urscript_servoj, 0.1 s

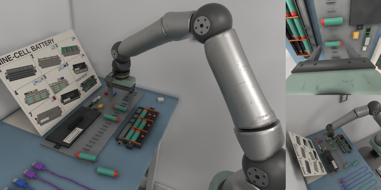R joints 29 36 8 89 -6 55 -110, 561 -228 851, 0 0 -100, 100 1 0, 81. Torso joints 411. Camera 229 459 1379, 27 -80 -54, -93 -37 8
servoj([0.5095, 0.6238, 0.1395, 1.5585, -0.1012, 0.9664, -1.9184])
rq_move(68)
set_torso([0.411])

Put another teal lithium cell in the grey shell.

servoj([0.5067, 0.6379, 0.1370, 1.5633, -0.1025, 0.9482, -1.9102])
